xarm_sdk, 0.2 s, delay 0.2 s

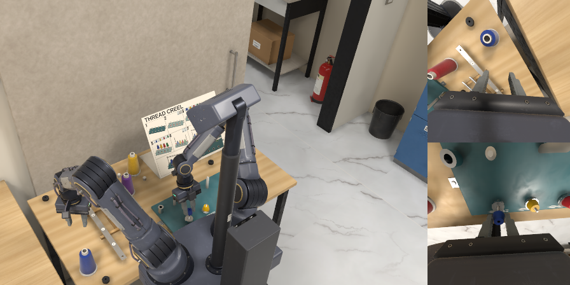R 270 -93 79, -25 0 -97, 0 -100 0, 27. L 388 328 182, 0 0 -100, 65 76 0, 44. Base. Camera -657 625 1436, 57 -51 -64, -62 -78 7
right.set_servo_cartesian([270.0, -93.4, 79.2, 179.9, 14.5, -0.2])
right.set_gripper_position(207)
left.set_servo_cartesian([387.9, 328.3, 181.6, -179.8, 0.1, 139.7])
left.set_gripper_position(341)
base.move(0.0, 0.0, 0.0)

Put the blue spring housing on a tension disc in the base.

right.set_servo_cartesian([270.0, -93.2, 69.7, 180.0, 14.4, -0.3])
right.set_gripper_position(101)
left.set_servo_cartesian([387.7, 328.1, 181.7, -179.8, 0.0, 139.7])
